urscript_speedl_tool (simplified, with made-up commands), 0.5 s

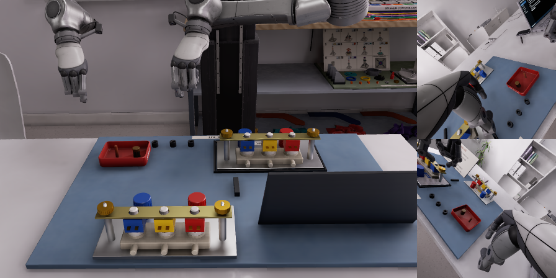R -347 377 924, 0 100 0, 28 0 -96, 12, tips 16 31 122, 18 71 124, 7 47 80, -11 43 71. L -67 346 872, -1 100 -1, 31 1 95, 17, tips 16 -28 122, 18 -74 123, 7 -47 80, -11 -44 71. Base. Camera 518, -1 48 88, 100 2 0

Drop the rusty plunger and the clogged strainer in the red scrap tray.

right: speedl(in_tool([0.000, 0.000, 0.000, 0.00, 0.00, 0.00]), a=5)
right: rq_move(226)
right: set_thumb([0.000, 0.000, 0.000])
right: set_index([0.000, 0.000, 0.000])
right: set_middle([0.000, 0.000, 0.000])
right: set_ring([0.000, 0.000, 0.000])
left: speedl(in_tool([-0.009, 0.008, -0.005, 0.00, 0.00, 0.00]), a=5)
left: rq_move(213)
left: set_thumb([0.000, 0.000, 0.000])
left: set_index([0.000, 0.000, 0.000])
left: set_middle([0.000, 0.000, 0.000])
left: set_ring([0.000, 0.000, 0.000])
set_base([0.000, 0.000, 0.000])
